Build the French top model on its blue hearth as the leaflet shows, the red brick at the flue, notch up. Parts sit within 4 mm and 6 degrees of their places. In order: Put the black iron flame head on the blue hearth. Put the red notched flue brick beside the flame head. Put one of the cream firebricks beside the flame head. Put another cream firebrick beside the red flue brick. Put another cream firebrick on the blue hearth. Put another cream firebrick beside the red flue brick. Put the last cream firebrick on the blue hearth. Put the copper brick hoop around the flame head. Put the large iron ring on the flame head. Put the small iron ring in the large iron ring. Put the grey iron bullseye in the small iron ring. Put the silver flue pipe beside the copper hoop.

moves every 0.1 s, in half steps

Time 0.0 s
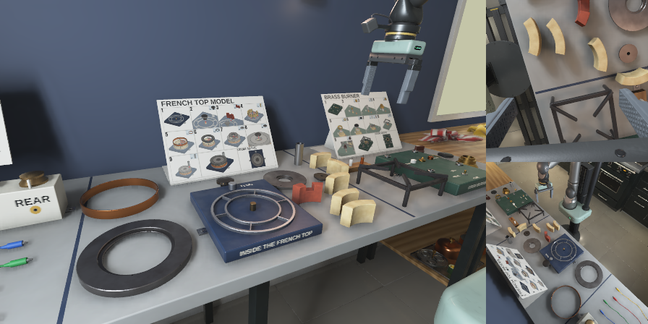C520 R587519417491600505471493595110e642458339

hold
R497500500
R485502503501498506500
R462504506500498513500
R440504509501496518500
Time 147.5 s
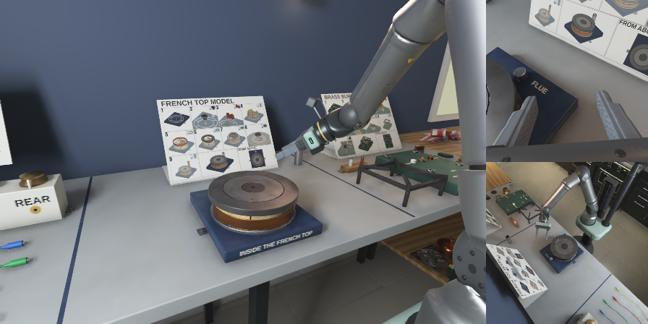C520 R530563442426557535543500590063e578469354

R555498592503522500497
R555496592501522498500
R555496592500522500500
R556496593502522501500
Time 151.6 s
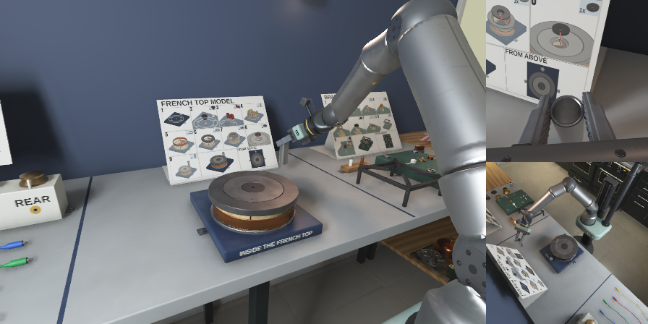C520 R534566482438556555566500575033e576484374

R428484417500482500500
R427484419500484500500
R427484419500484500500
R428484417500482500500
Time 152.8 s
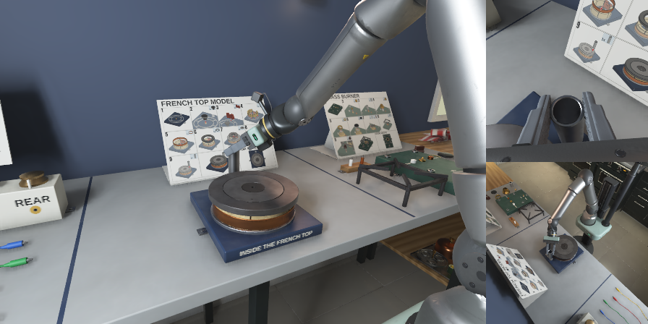C520 R490559431423556530536500593033e567469351

R497520498
hold
hold
hold
R500500500
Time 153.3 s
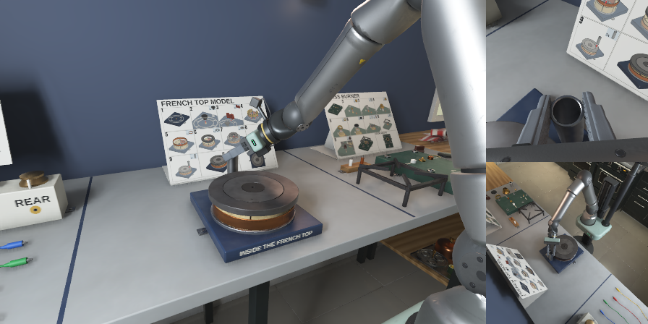C520 R489562430422556529535500594033e567470353

R500504500
R502510501
R502510501
R500508500
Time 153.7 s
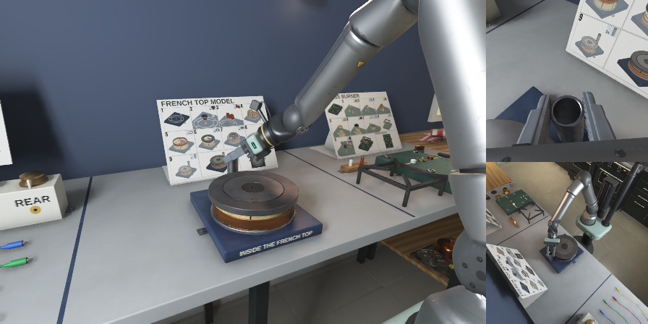C520 R489564431422556529535500594033e567470354

R500508500
R500510500
R501510498
R501510498
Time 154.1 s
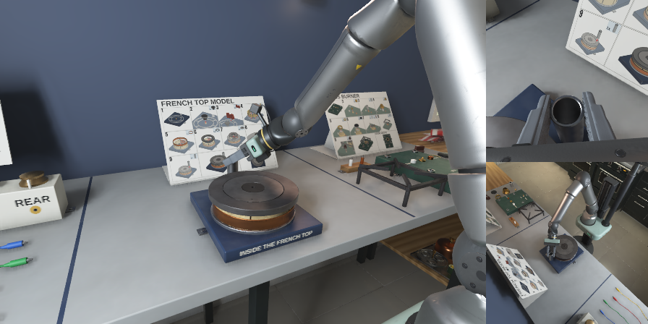C520 R489566431422556529535500594033e566471355

R500510500
R500508500
R500508500
R500506500
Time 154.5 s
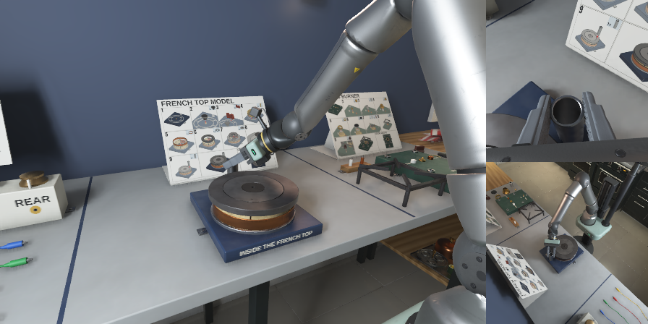C520 R489568431422556529535500594033e566472357

hold
hold
R500502500500500500515
hold
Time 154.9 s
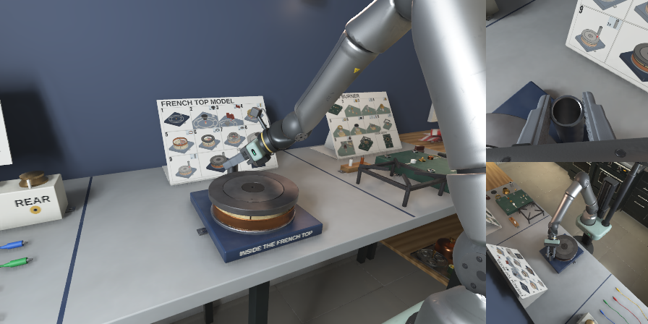C520 R489568431422556529535500594046e566472357

hold
hold
R500488500
R501466498
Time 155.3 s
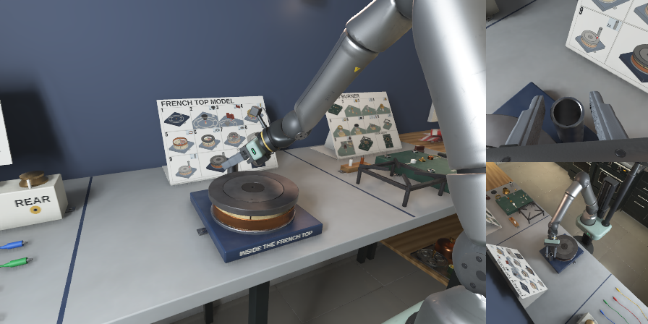C520 R489568431422556529535500594048e566472357

R512446494
R530436491
R545432485
R552432480
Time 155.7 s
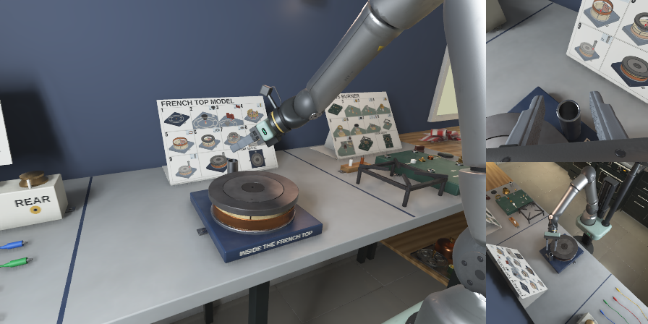C520 R497552428422556529535500594048e570466346

R552440480
R545448482
R534458486
R526472490
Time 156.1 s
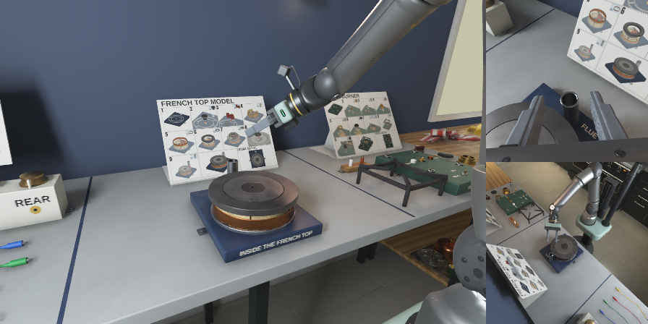C520 R506541424422556529535500594048e574462334

R515484494
hold
hold
hold
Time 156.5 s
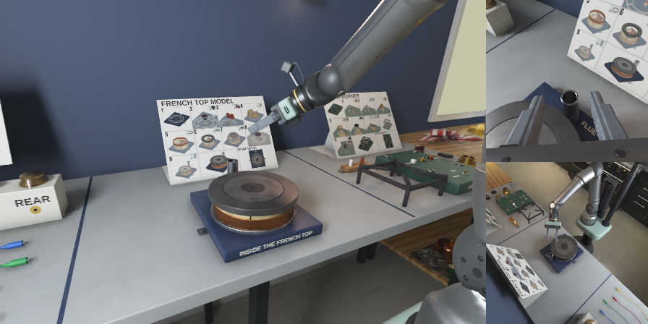C520 R507540424422556529535500594048e574461332

hold
hold
hold
hold
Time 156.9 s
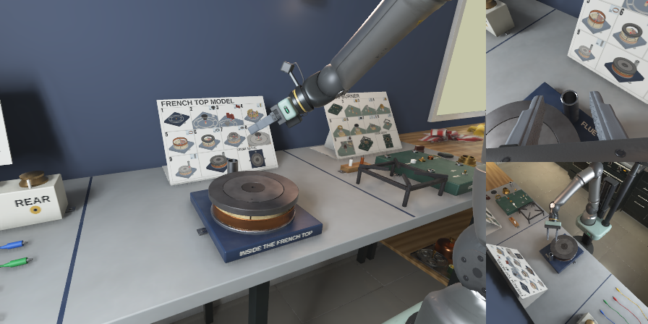C520 R507540424422556529535500594048e574461332

hold
hold
hold
hold
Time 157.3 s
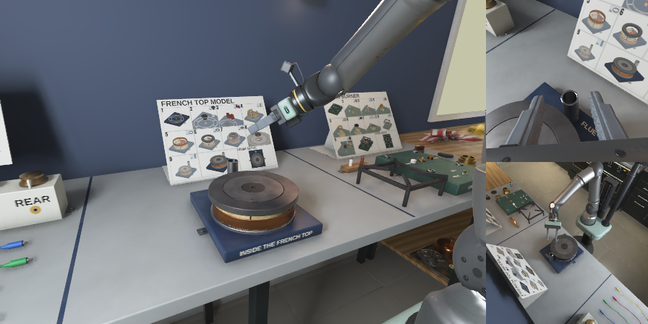C520 R507540424422556529535500594048e574461332

done
